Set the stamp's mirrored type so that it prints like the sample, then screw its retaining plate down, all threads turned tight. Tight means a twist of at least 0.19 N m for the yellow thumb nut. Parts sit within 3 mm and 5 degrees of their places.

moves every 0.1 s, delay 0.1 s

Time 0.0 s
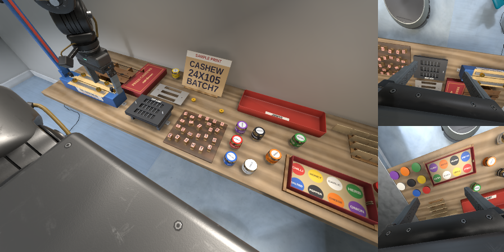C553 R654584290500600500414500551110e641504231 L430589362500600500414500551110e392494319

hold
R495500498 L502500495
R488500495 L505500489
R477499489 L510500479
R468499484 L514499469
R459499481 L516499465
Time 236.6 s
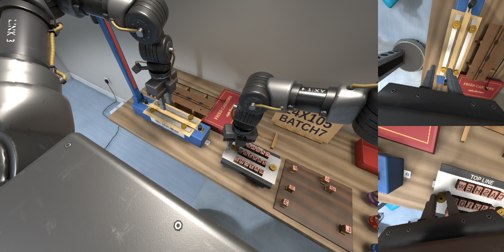C553 R548638327500600500596500473024e592545292 L482606354500600500552500585027e424517353

R499500499500563500500e500500500
R499500499500562500500e500501500
R499500499500562500500e501501500
R499500499500563500500e501502500
R499500500500562500500e500499500
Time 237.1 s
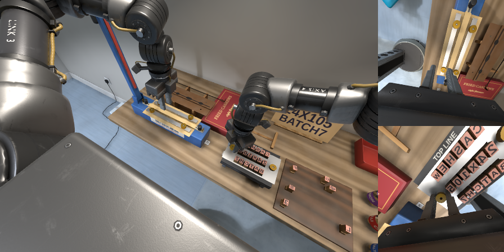C553 R548638327500600500506500400024e592545292 L482605354500600500552500585027e424516353

R499500500500562500500e501500501
R499500500500563500500e501500500
R499500500500563500500e501499500
R499500500500562500500e500501500
R499500500500543500500
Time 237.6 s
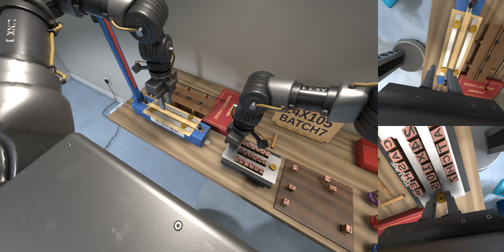C553 R548637327500600500413500450024e592544292 L482604354500600500552500585027e424516353

R499500500501518500500
hold
hold
R499500500500500500510
R499500500500500500506
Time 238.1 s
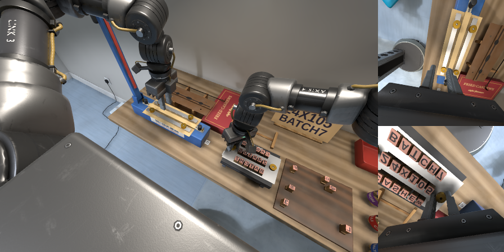C553 R548638327500600500406500465024e592545292 L482605354500600500552500585027e424516353

hold
hold
R501499500500498500500
R501497500500480500500
R501494500500456500500e497483500
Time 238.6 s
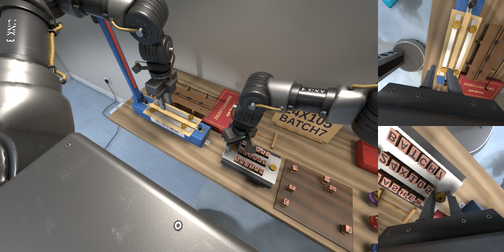C553 R548638327500600500408500462030e592545292 L482605354500600500552500585027e424516353

R500492500500441500500e495477500
R500492500500439500500e493478500
R499495500500437500500e492480500
R500498500500438500500e491482500
R501499500500437500500
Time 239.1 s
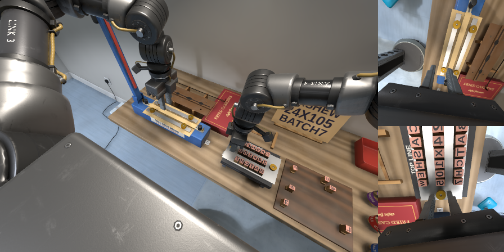C553 R548635327500600500498500400030e588534292 L482605354500600500552500585027e424516353

R500500499500438500500e495492500
R500500500500438500500
R500500500500437500500e499498500
R500499500500438500500e501501500
R500500499500438500500e501501500
